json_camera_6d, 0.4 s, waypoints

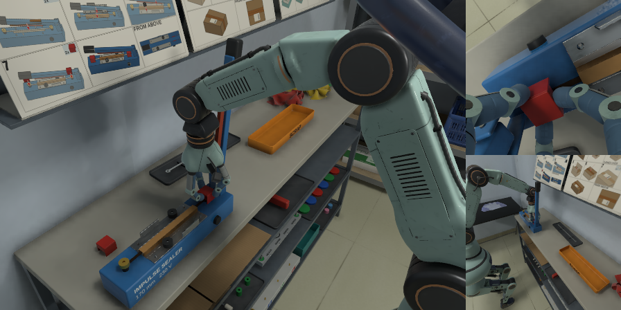R -66 89 850, 2 79 61, -99 -5 10, 27, tips 0 -23 147, 16 9 145, -20 13 147. Base. Camera 1489, 1 -82 -57
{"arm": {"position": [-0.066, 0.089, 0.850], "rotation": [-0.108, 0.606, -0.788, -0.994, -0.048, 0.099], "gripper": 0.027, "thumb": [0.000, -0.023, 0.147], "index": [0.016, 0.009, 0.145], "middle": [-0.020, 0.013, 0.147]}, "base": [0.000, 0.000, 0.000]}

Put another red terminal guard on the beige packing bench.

{"arm": {"position": [-0.066, 0.084, 0.847], "rotation": [-0.108, 0.605, -0.789, -0.994, -0.048, 0.099], "gripper": 0.012, "thumb": [0.000, -0.005, 0.139], "index": [0.001, 0.001, 0.137], "middle": [-0.001, -0.002, 0.135]}, "base": [0.000, 0.000, 0.000]}
